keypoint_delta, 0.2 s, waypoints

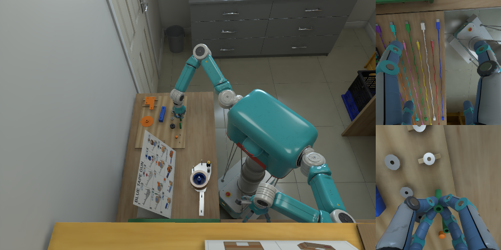R -125 1408 1004, 1 100 0, 48 -1 -88, 8, tips 0 -10 122, 10 0 123, 0 11 122, -11 0 123. L 239 1171 309, 0 100 0, -66 0 75, 126, tips 0 73 123, 73 0 123, 0 -73 123, -73 0 123. Camera 1476, -4 83 55, 100 5 0

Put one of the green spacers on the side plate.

R501470496503500493496500506t500512493i480500488m500482489r520500487 L500500500501500500501500500
